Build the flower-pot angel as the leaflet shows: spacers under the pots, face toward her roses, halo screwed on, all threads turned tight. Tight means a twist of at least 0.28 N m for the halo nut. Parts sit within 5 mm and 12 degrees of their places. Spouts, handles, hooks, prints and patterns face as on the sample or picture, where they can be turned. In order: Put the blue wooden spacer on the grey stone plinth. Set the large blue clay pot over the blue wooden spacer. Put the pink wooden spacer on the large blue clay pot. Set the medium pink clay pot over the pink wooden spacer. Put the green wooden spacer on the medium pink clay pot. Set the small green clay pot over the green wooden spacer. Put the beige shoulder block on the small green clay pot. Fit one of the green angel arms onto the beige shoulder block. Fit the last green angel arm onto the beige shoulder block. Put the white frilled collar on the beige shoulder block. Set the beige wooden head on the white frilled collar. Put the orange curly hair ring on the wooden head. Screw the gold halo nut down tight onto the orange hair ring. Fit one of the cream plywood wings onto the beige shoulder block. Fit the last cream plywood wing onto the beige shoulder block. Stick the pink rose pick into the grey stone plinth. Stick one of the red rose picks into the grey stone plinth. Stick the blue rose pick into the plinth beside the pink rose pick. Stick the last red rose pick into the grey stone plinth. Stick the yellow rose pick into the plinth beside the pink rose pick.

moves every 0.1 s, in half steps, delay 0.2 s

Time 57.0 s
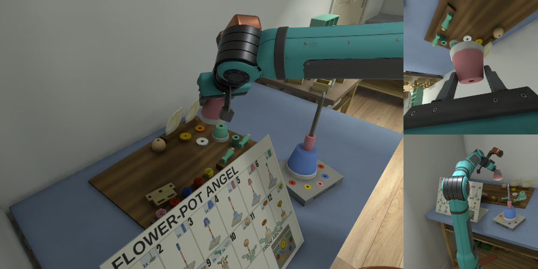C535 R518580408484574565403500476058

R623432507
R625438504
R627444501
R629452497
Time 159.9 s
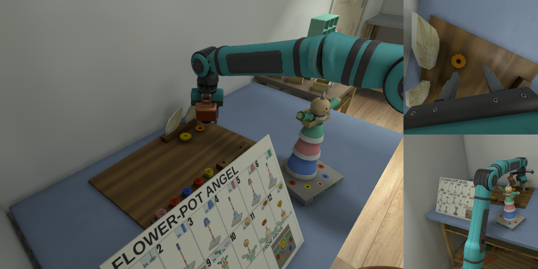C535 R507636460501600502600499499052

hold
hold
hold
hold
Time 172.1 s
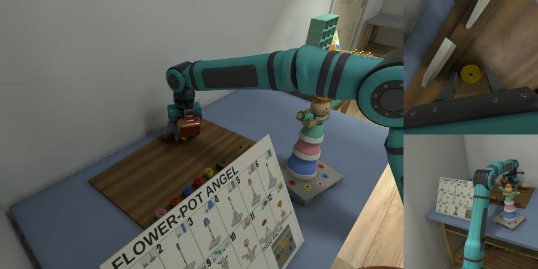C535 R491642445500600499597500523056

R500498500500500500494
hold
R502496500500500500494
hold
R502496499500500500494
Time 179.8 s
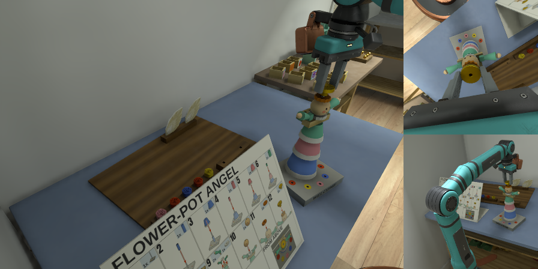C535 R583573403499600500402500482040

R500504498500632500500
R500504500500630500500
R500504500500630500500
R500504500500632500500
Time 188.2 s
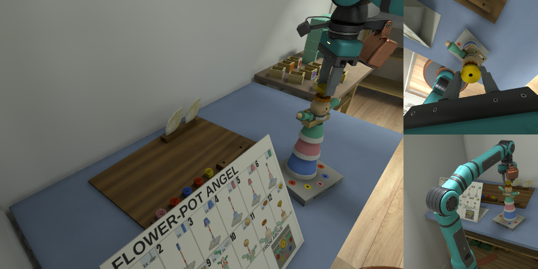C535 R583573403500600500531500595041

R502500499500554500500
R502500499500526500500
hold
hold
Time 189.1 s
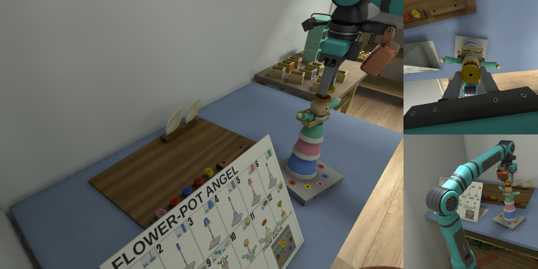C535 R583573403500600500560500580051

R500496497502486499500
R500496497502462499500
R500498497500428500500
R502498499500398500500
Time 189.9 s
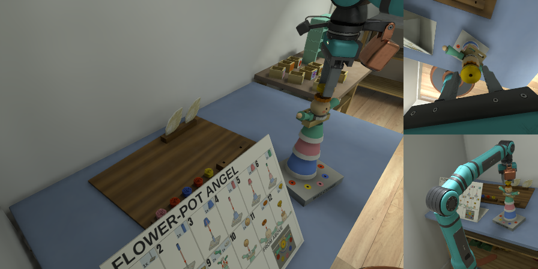C535 R583573403500600500499500600050

R501498498500366500500
R501496498500366500500
R501498499501366501500
R502498499501366502500
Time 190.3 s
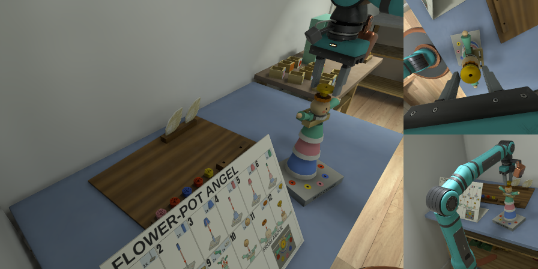C535 R583573403500600500420500560050

R501498497501366502500
R501496498500366500500
R502498498500366500500
R502498498500366500500
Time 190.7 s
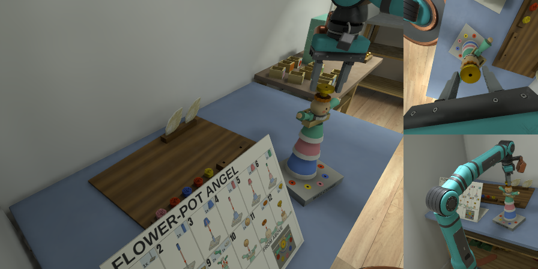C535 R583573403500600500402500483050

R501498498500366500500
R501498498500366500500
R501498499500366500500
R502498499500366500500
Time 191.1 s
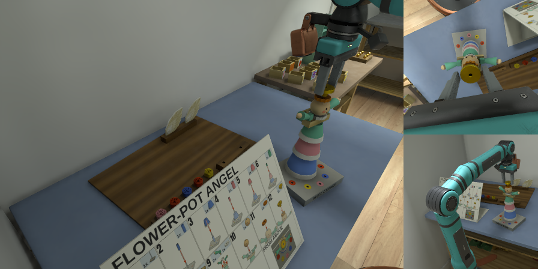C535 R583573403500600500445500416050

R502498499498366501500
R502498498498366500500
R502498498500366500500
R500498498500366500500
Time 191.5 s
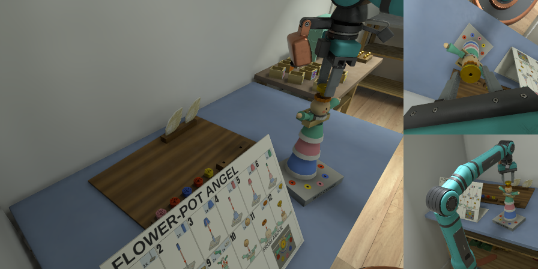C535 R583573403500600500523500403050

R501498498500364500500
R500498500500364500500
R502498499500366500500
R502498499500366500500
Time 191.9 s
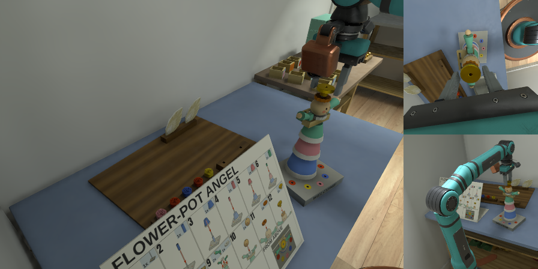C535 R583573403500600500582500442050

R502498499500378500500
R502498500500396500500
R502498498500428500460
R500498498500460500460
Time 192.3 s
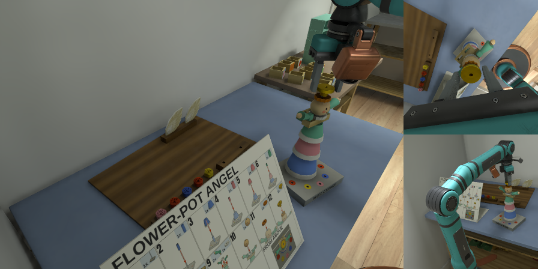C535 R583573403500600500597500524050

R501498498500486500460
R501498498500498500490
R501498498500514500490
R501498498500538500490
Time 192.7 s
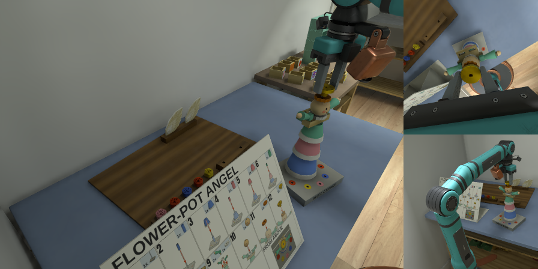C535 R583573403500600500592500540040

R501498498500570500500
R501498498500602500500
R500498498500622500500
R500500498500632500500
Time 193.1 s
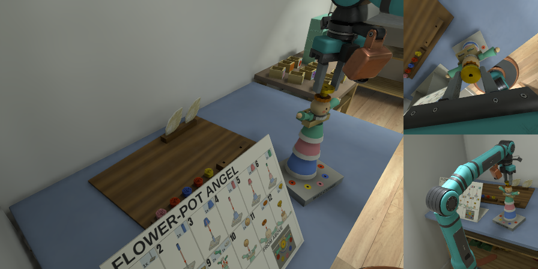C535 R583573403500600500600500506040

R500500498500634500500
R499502498500634500500
R501502497500634500500
R500502497500634500500
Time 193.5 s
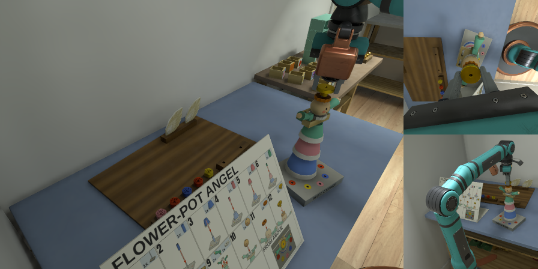C535 R583573403500600500573500432040

R500502497500634500500
R499502497500634500500
R498502498500634502500
R498502498500634502500
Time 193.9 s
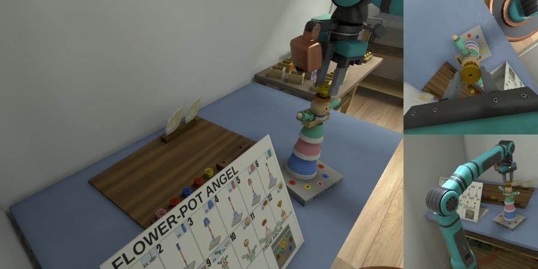C535 R583573403500600500501500400040

R500502498500634502500
R499502498500634500500
R500502500500634500500
R500502500501634501500
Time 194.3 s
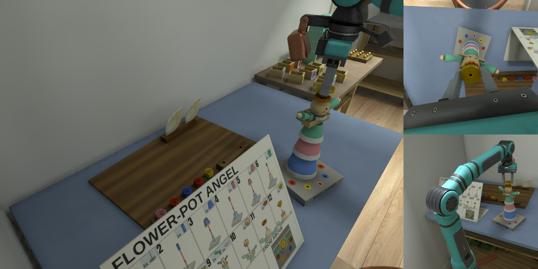C535 R583573403500600500435500424040

R500502500502634501500
R500502500502634501500
R500502500500636500500
R500502500500636500500
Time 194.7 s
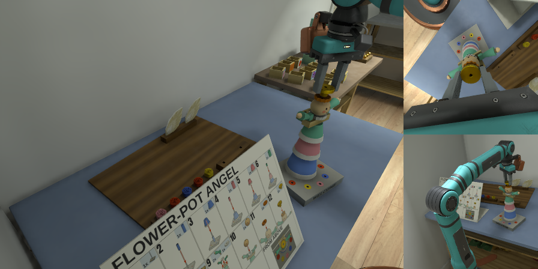C535 R583573403500600500400500495040

R500502500502634499500
R500502500502634499500
R500502500500634500500
R501502498500634500500
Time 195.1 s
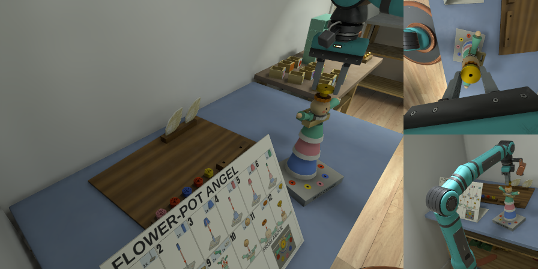C535 R583573403500600500428500569040

R501502498500634500500
R502502499500634500500
R502500498500624500500
R502500498500604500500
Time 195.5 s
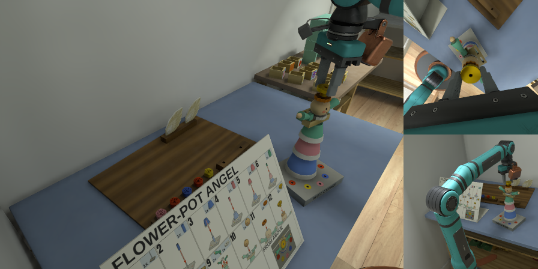C535 R583573403500600500511500599040

R502500499500572500500
R502500499500540500500
hold
hold
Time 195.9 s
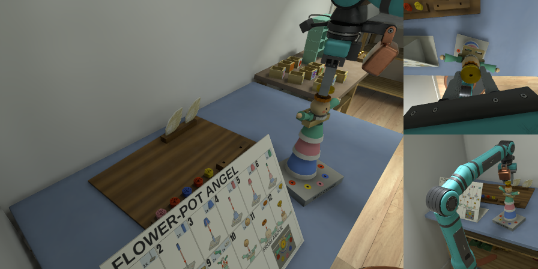C535 R583574403500600500556500583040

hold
R502498499502498499510
hold
hold
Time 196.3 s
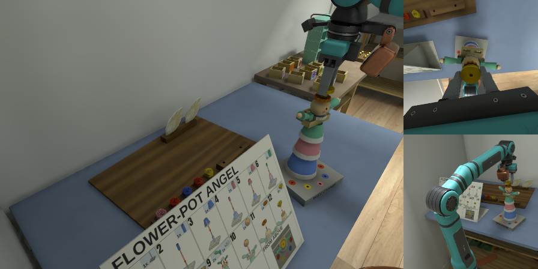C535 R583574403500600500560500580048

R500498497500500500500
R500498497500496500500
R502498499500476500500
R502498499500448500500
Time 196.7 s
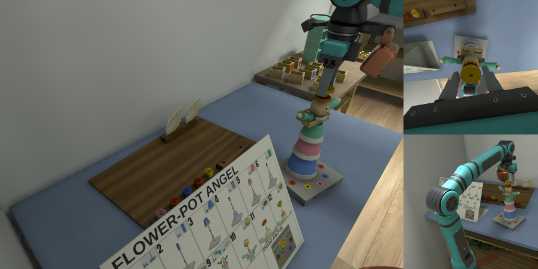C535 R583574403500600500558499581050

R502498499500412500500
R501498497500386500500
R501498497500372500500
R502498498500368500500
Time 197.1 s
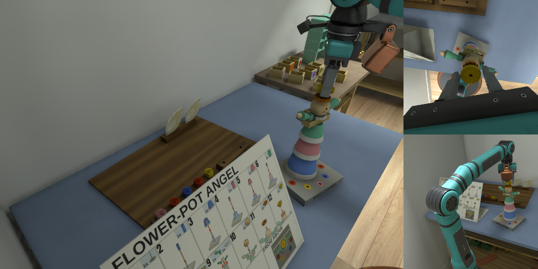C535 R583574403500600500509500600050

R502498498500366500500
R502498498500366500500
R501498498500366500500
R501498498500366500500
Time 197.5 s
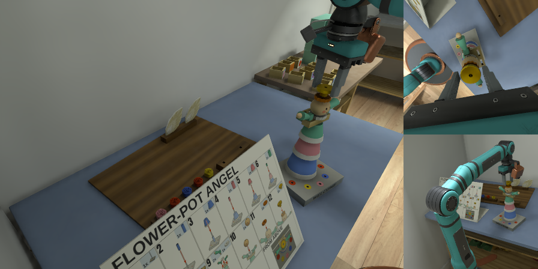C535 R583574403500600500441500581050

R501498499500366500500
R502496499501366502500
R502496499501366502500
R502496498500366502500
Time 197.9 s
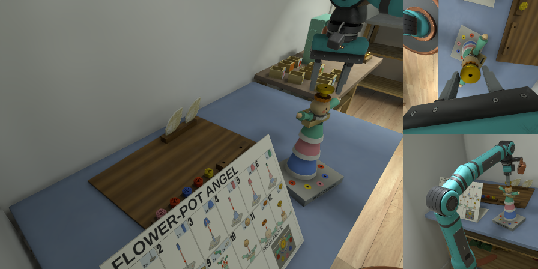C535 R583574403500600500400500503050

R500498498500366500500
R501498498500366500500
R501498498500364500500
R501498498500364500500
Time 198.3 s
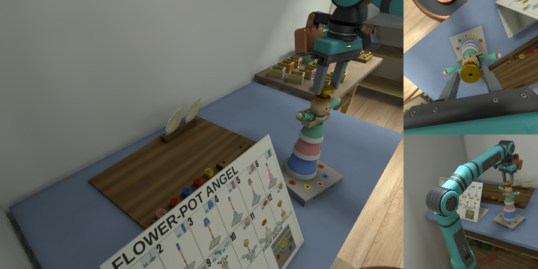C535 R583573403500600500423500437050

R502498499500366500500
R502498499500366500500
R501498498500366500500
R502498498500366500500
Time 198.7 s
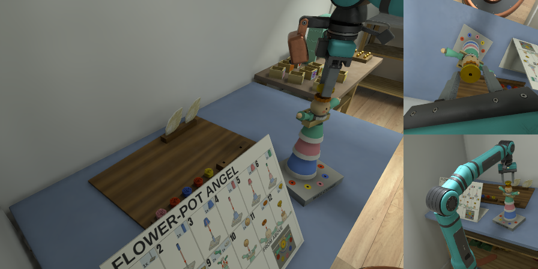C535 R583573403500600500504500400050

R502498498500366500500
R503498499498366499500
R501498498498366499500
R501498499500366500500
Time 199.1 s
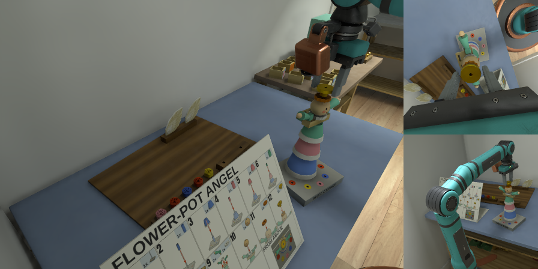C535 R583573403500600500568500427050

R502498499500366500500
R502498499500370500500
R502498498500386500500
R500498498500410500460
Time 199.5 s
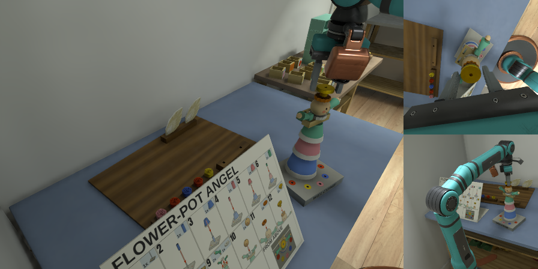C535 R583573403500600500600500509050

R500498498500444500460
R501498498500474500460
hold
R501498498500504500500
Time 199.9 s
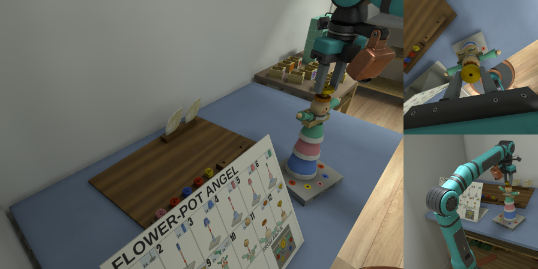C535 R583573403500600500591500541038

R501498498500526500500
R501498498500554500500
R501498498500588500500
R501498498500612500500
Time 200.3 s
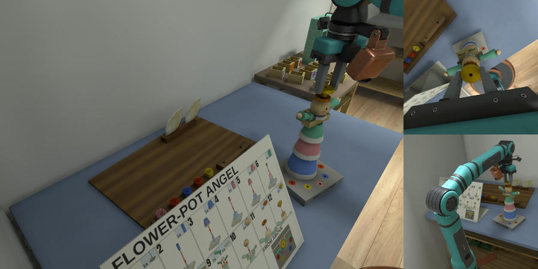C535 R583573403500600500597500522038

R500500498500628500500
R500500498500634500500
R500502498500634500500
R500502500500634500500
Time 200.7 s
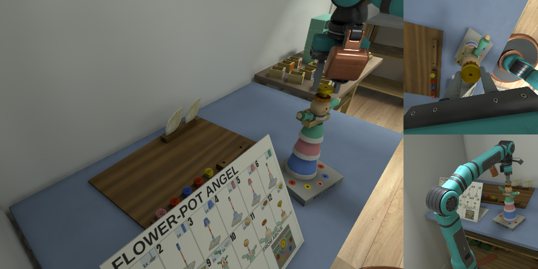C535 R583574403500600500586500449038

R502502499500634500500
R501502499500634500500
R501502498500634500500
R501502498500634500500
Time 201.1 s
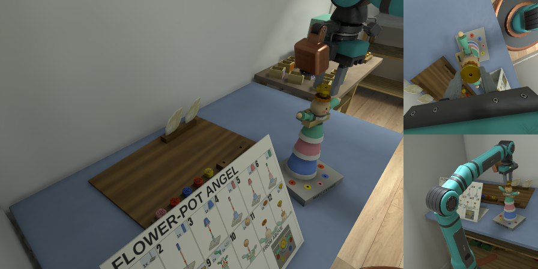C535 R583574403500600500531500405038

R500502498500634502500
R500502498500634502500
R499502498500634500500
R499504498500634500500
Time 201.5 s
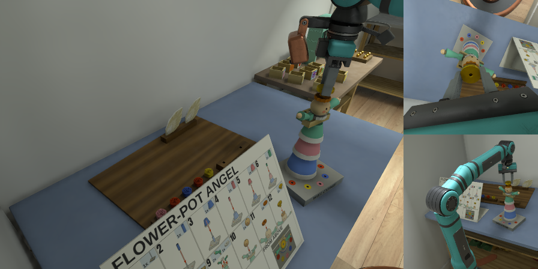C535 R583574403500600500444500417038

R502504499501636502500
R501504498502636501500
R501504498500634500500
R500504498500634500500
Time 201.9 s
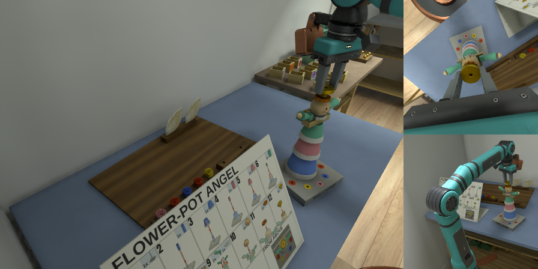C535 R583574403500600500403500475038

R500504498500634500500
R500504498500634500500
R499504498500634500500
R499504498500634500500
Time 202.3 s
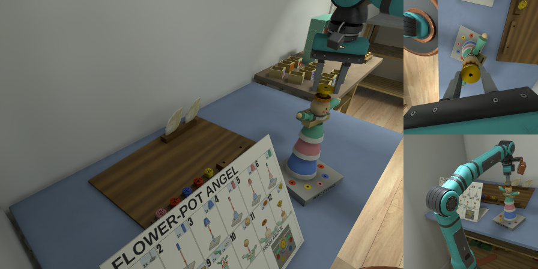C535 R583574403500600500415500553038

R501504499500634500500
R501504498500634500500
R501502498500634500500
R500502498500632500500
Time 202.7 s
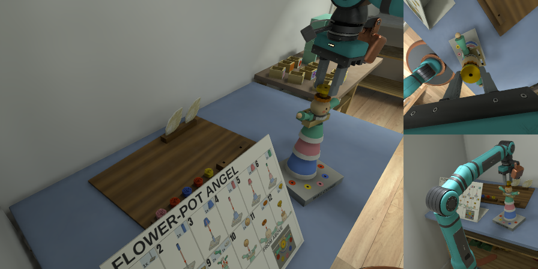C535 R583574403500600500491500600038

R500500498500614500500
R500500498500590500500
R499500498500554500500
R500500500500526500500
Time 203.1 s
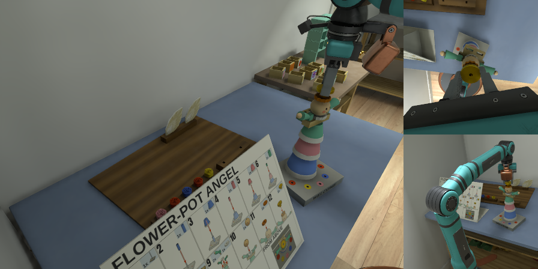C535 R583574403500600500554500584038

hold
hold
hold
R500500500502500499512
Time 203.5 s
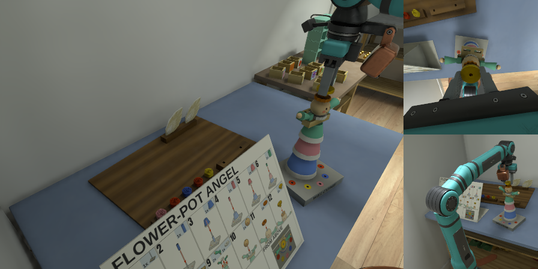C535 R583574403500600500559500581038

hold
hold
R502498496500498500500
R502496496500486500500
R503498498500462500500
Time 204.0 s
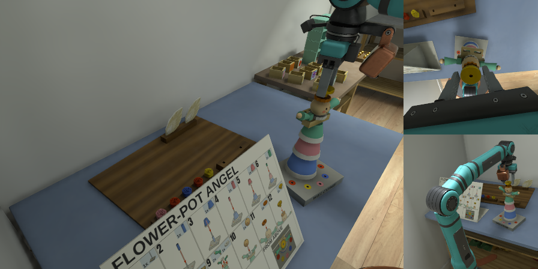C535 R583574403500600500559500580050

R502498499500430500500
R502498499500398500500
R501498497500378500500
R501498498500368500500
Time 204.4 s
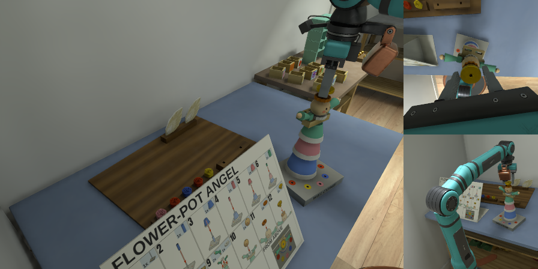C535 R583574403500600500536500593050

R502498498500366500500
R500496498500366500500
R501496498500366500500
R501498498500366500500
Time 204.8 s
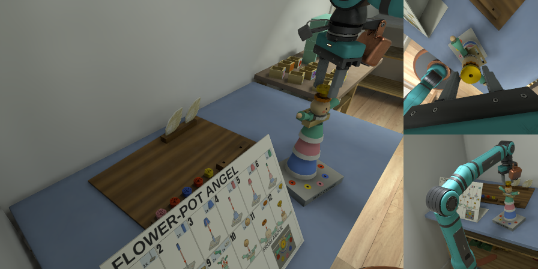C535 R583574403500600500459500591050

R501498499501366501500
R502498499501366502500
R502498499501366502500
R502498500500366500500
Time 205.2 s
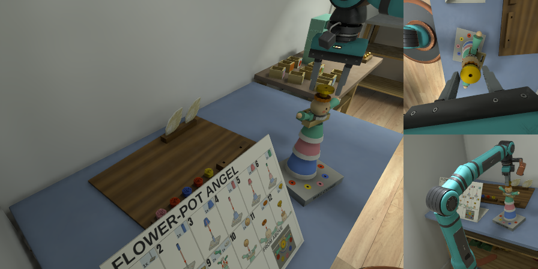C535 R583574403500600500403500523050

R502498498500366500500
R500498498500366500500
R501498498500366500500
R501498498500366500500
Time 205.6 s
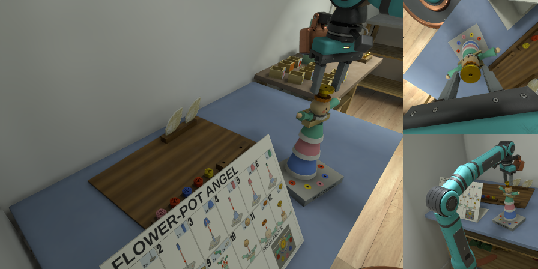C535 R583574403500600500412500453050

R501498499500366500500
R502498499500366500500
R502498499498366501500
R502498498498366500500
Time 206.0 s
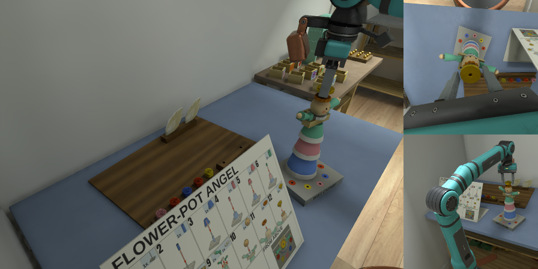C535 R583574403500600500473500404050

R502498498500366500500
R500498498500366500500
R501496498500366500500
R501498498500366500500
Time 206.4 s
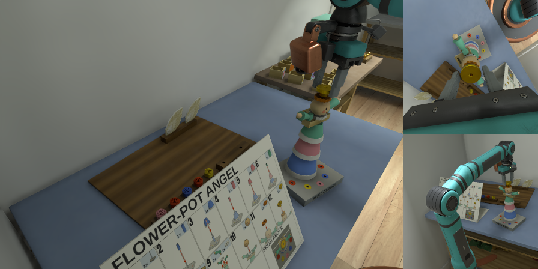C535 R583574403500600500560500420050

R502498499500366500500
R502498499500366500500
R502498499500378500500
R502498498500396500500
